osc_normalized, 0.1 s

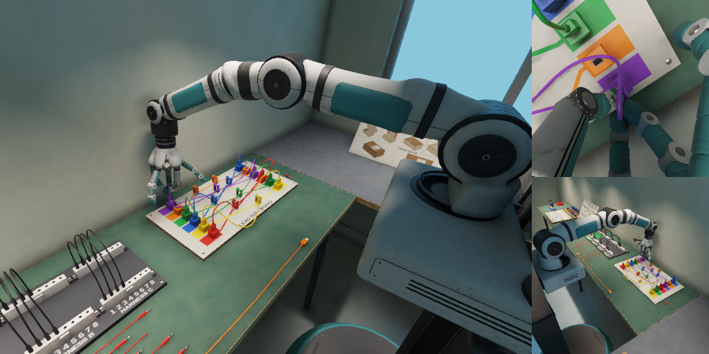R 771 68 840, -8 14 -99, 99 -7 -9, 0, tips 0 -9 147, 74 -24 147, 4 6 146, -5 5 146, -112 -36 129. Base. Camera 162 532 1367, 41 -74 -54, -85 -52 7

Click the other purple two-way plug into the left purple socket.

[0.000, 0.000, -0.003, 0.000, 0.000, 0.000, 0.99, 0.000, 0.000, 0.000, 0.000, 0.000, 0.000, 0.000, 0.000, 0.000, 0.000, 0.000, 0.000, 0.000, 0.000, 0.000, 0.000, 0.000, 0.000]
